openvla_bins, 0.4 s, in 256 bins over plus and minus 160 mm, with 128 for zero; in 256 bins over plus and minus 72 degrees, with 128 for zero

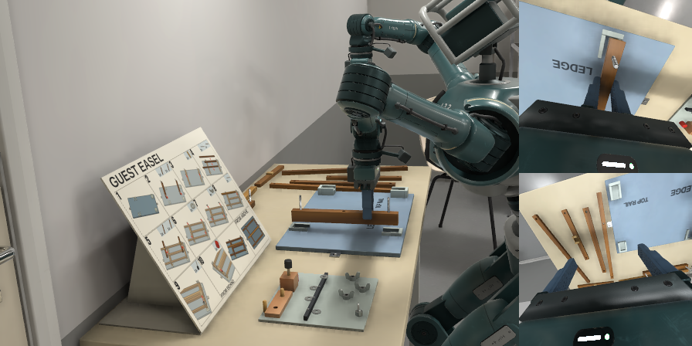R 292 -207 1758, 6 96 26, -29 26 -92, 110. L 257 93 1462, 6 97 25, -30 26 -92, 20. Base. Camera 1323, -6 -96 -26

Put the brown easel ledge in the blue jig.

128 128 128 128 128 128 255 128 130 128 128 128 128 1 128 128 128
